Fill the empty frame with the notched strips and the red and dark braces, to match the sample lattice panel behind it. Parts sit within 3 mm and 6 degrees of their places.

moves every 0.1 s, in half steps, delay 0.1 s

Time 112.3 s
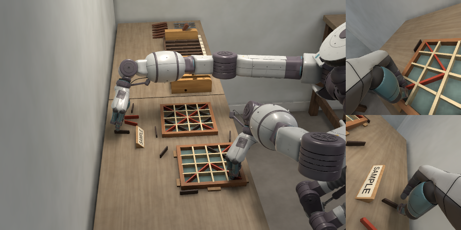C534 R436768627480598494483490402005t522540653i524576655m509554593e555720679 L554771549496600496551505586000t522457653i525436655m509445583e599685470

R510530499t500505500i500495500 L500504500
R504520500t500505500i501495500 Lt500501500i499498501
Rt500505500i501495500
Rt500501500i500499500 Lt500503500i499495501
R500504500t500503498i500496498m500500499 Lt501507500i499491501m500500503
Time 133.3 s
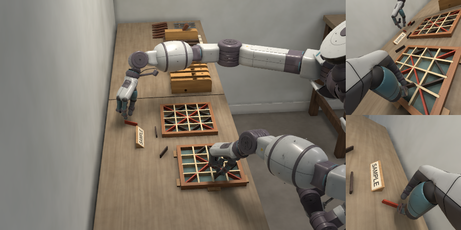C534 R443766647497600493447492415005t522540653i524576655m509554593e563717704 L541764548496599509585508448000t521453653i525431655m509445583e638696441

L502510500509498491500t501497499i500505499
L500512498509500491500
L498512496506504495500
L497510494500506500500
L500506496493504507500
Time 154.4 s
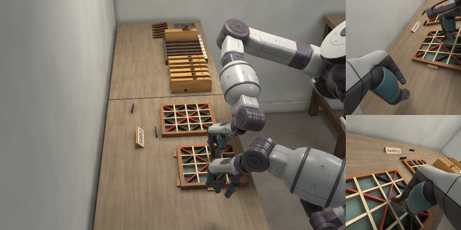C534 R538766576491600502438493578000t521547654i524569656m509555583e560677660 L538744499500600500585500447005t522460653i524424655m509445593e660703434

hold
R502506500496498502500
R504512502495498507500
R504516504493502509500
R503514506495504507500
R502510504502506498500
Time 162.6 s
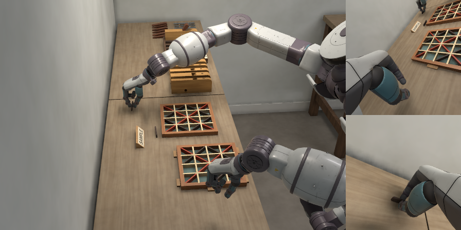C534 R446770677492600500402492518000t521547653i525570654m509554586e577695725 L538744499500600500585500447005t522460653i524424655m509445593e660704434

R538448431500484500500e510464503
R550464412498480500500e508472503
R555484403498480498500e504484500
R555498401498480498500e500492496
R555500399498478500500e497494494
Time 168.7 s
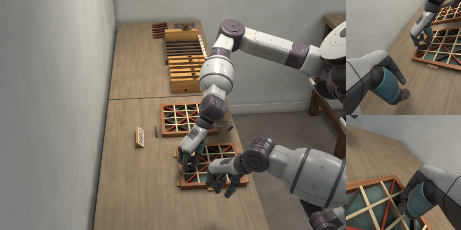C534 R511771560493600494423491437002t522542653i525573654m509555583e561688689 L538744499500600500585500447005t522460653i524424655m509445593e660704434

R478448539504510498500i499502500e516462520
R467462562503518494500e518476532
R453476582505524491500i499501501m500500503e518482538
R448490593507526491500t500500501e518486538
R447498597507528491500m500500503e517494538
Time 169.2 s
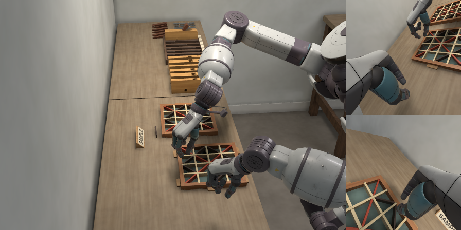C534 R505760572496600497416495446004t522541653i524576655m509555586e565680695 L538744499500600500585500447005t522460653i524424655m509445593e660703434

R447498595505528491500m500500503e514498533
R447498595505528491500e514498533
R447500595505526491500m499500503e513498529
R447502597505528491500m499500503e513500529
R447504597505528491500e508504521
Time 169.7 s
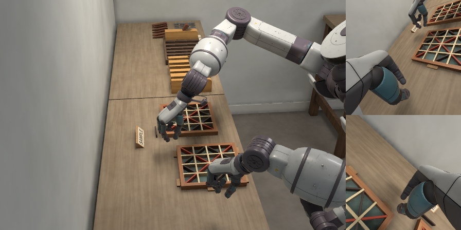C534 R492759596504600501405504468004t522541654i524575655m509554591e569679704 L538744499500600500585500447005t522460653i524424655m509445593e660703434

R447510597505528491500m500500501e506508519
R447518597505526491500e504514518
R448526593503526490500e502516514
R450524586503524492500e501516512
R463520567503518494500e499514506
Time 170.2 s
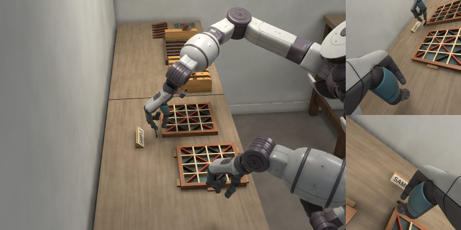C534 R479763621513599502401513491004t522541654i524575655m508554593e571682709 L538744499500600500585500447005t522460653i524424655m509445593e660703434

R477516543502512496500e498510502
R490506519
hold
hold
R500500498
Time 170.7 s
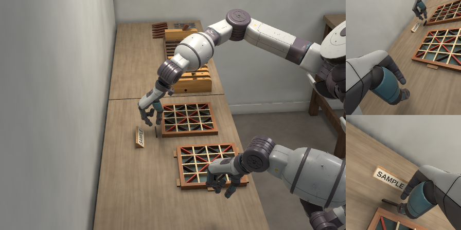C534 R474766631517599502401517501004t522541654i524575655m508554593e571684711 L538744499500600500585500447005t522460653i524424655m509445593e660703434

hold
hold
R501506492
R502512484
R501516478
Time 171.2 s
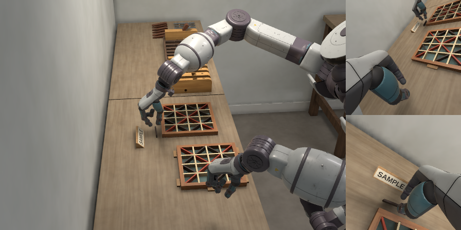C534 R474767630517599502401517501004t522541654i524575655m508554593e570684710 L538744500500600500585500447005t522460653i524424655m509445593e660703434

R501516478
R500522486
R501530494t500503500i501497500
R500528500t500506500i501494500
R500520500t500506500i501494500
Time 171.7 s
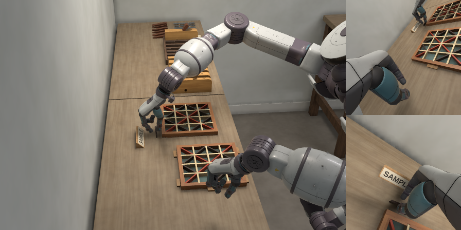C534 R474772626517599502401517501002t522542654i524574655m508554593e568687708 L538744499500600500585500447005t522460653i524424655m509445593e660703434

R500508500t500506500i501494500
R502504500t500501500i501495500
Rt500504498i500495498m500500499
R502506500t500505498m500499496
Rt501509498i501494498
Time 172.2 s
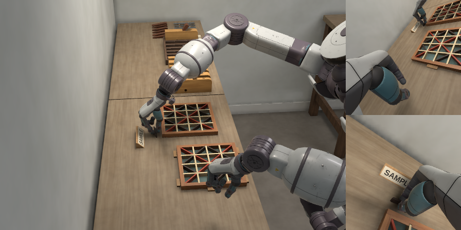C534 R474774626517599502401517501000t521545654i525568655m508554592e568688708 L538744499500600500585500447005t522460653i524424655m509445593e660703434

R502504502m500500496
R504504502t501507498m500500496
hold
Ri501493498m500500497
hold
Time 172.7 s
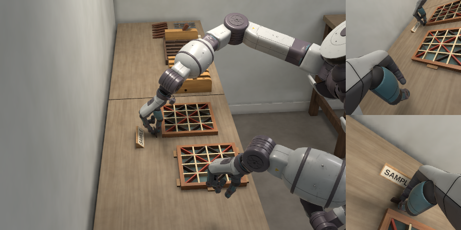C534 R474774626516599502401516501000t521547653i525569656m508554586e568688708 L538744499500600500585500447005t522460653i524424655m509445593e660703434

R502490502502500498500m500501498e502486496
R502472500
R502450498
R505444491500498500500
R517444474498494502500
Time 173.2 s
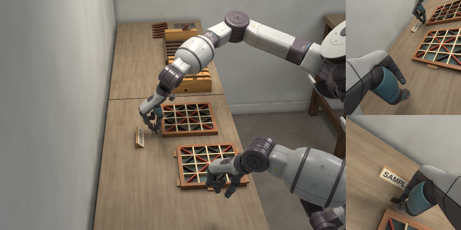C534 R475767626517598502401517501000t521547653i525568656m508555584e569685708 L538744499500600500585500447005t522460653i524424655m509445593e660703434

R533454452498488504500e508472497
R548474426497482506500e503476490
R560490409497478506500e498482484
R565500400497476506500e494492481
R565500400495476507500e491494477
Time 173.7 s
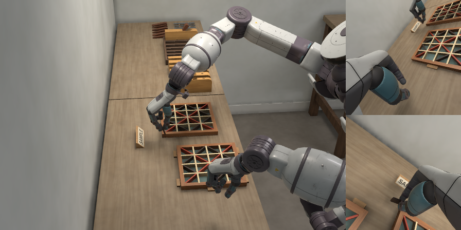C534 R485760610512599502402512487000t521547653i525568656m508555584e570680706 L538744499500600500585500447005t522460653i524424655m509445593e660703434

R565502402495476507500e491494475
R565500402495474507500e489496471
R565500402495474507500e488496469
R565500402493476507500e486502467
R565502402493476507500e486502465
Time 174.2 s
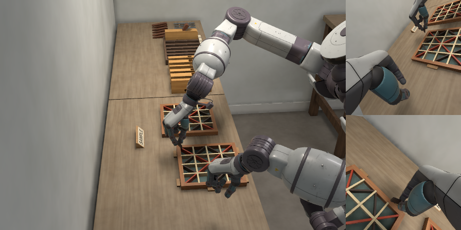C534 R502760585505600500406505466000t521547653i525568656m508555584e568678699 L538744499500600500585500447005t522460653i524424655m509445593e660703434

R565506402493476505500e483506460
R563512402493474505500e483506456
R563516402491474505500e483510454
R561522404491476505500e481520454
R558526413493478505500e480524452
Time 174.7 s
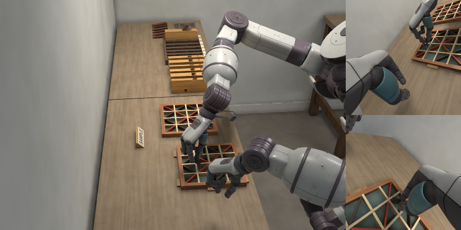C534 R518762560500600495416497446000t521547653i525568656m508555584e563679688 L538744499500600500585500447005t522460653i524424655m509445593e660703434

R543520433494482503500e485518461
R529512456496488500500
R514506480496494500500
Rt502507499
hold
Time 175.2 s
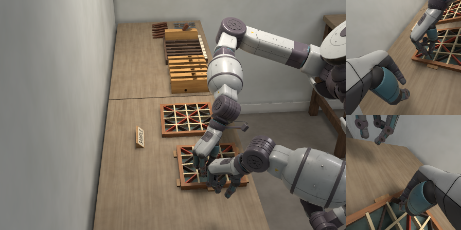C534 R526766547499600491423494437000t521547653i525568656m508555584e560683679 L538744499500600500585500447005t522460653i524424655m509445593e660704434

R500500500
hold
hold
R500506502496502498500
R502514502491504495500
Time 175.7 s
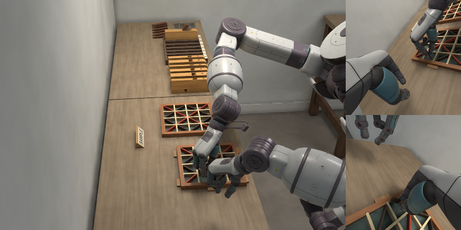C534 R526766547499600491423493437000t522547654i525569656m508555584e560683680 L538744499500600500585500447005t522460653i524424655m509445593e660704434

R500518504491504493500
R496514502495504494500
R494510501502506502500
R496508500507504507500
R500504500509498511500
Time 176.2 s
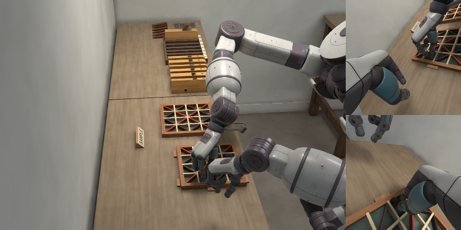C534 R526769547501599487420493441000t522547654i525568656m508555584e560687682 L538744500500600500585500447005t522460653i524424655m509445593e660704434

R502504502507492509500
R502506502505488507500e502490498
R502506502505488506500
R502510500504496504500
R502514496502506502500
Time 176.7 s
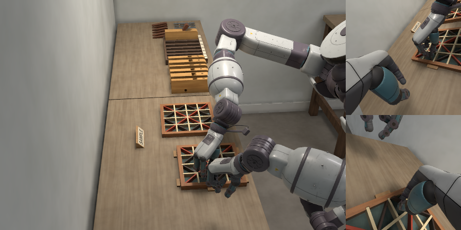C534 R526770548494600492425491434000t522547654i525568656m508555584e560684680 L538744500500600500585500447005t522460653i524424655m509445593e660703434

hold
hold
R500502500
hold
hold
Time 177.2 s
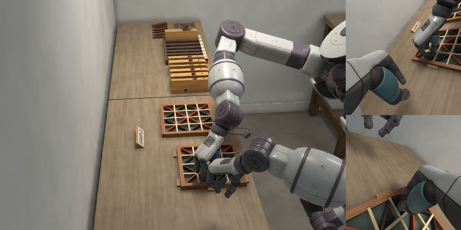C534 R526771547494600493423491437000t522547654i525568656m508555584e559685678 L538744499500600500585500447005t522460653i524424655m509445593e660703434

R502498498505502506500
R504492498509502511500
R506488495514500515500
R504488496514500515500
R502494496514502515500e504470463
